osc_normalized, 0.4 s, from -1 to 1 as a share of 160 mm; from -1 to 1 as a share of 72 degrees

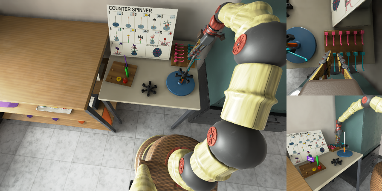R 695 41 84, -3 21 -98, 99 11 0, 20. Base. Camera 37 206 734, 41 10 -91, 24 -97 0

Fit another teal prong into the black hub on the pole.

[0.002, 0.001, -0.151, 0.000, 0.000, 0.000, 0.70, 0.000, 0.000, 0.000]
